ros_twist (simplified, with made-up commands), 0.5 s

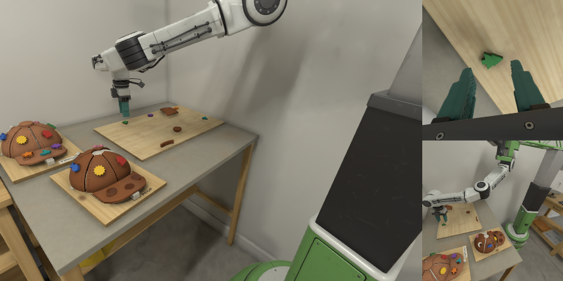R 858 240 921, 0 0 -100, -100 5 0, 45. Base. Camera -128 496 1304, 69 -56 -47, -59 -80 8

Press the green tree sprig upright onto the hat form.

twist: {linear: {x: -0.001, y: 0.000, z: -0.079}, angular: {x: 0.00, y: 0.00, z: 0.01}}
gripper: {position: 0.045}
cmd_vel: {linear: {x: 0.000, y: 0.000}, angular: {z: 0.000}}
